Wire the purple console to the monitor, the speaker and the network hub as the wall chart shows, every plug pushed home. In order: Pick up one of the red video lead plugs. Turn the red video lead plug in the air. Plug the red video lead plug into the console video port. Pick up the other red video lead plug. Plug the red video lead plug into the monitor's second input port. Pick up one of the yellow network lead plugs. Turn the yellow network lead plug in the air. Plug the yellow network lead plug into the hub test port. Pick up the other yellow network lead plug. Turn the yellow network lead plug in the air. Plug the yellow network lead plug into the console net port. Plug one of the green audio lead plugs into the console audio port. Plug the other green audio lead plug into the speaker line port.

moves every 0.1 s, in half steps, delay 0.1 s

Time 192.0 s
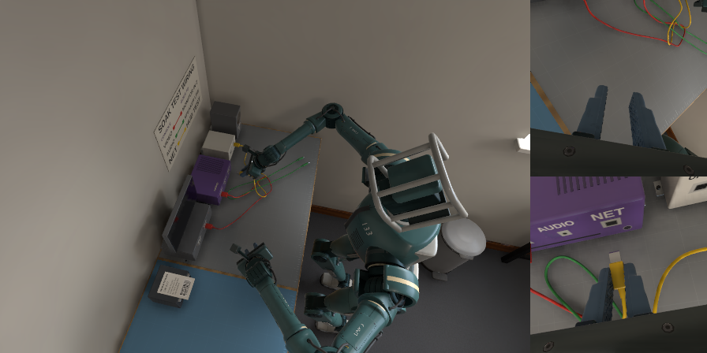C556 R484805456444582511520500598014e578742488 L499776354487576563580470552026e544712260

R486508503 L494488433496508542500e558556433
R492506502 L496488439498508542500e559560438
R496500501 L497492455499506531500e547544458
L496496476500502516500e527526477
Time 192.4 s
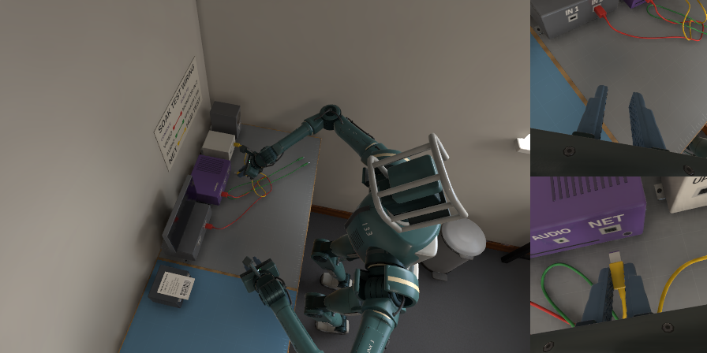C556 R482807457444582512520500598014e576743487 L498773342469571563588496548026e556722247

L498500490499500506500e510512491
Le500504500
hold
hold
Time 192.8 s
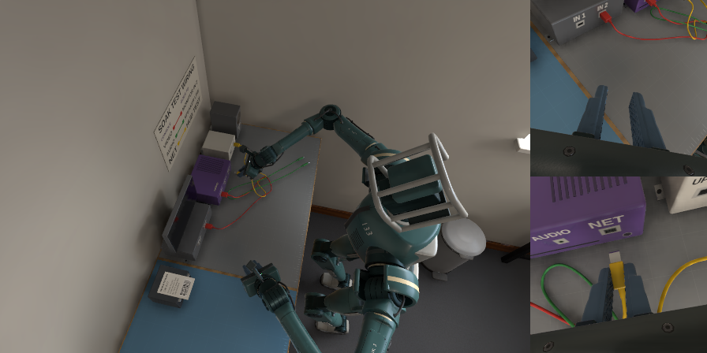C556 R481806457444582512520500598014e576743487 L498773340466569564588500547026e559726244

R494502501
R484502502500502500500
R476502504
R474502504
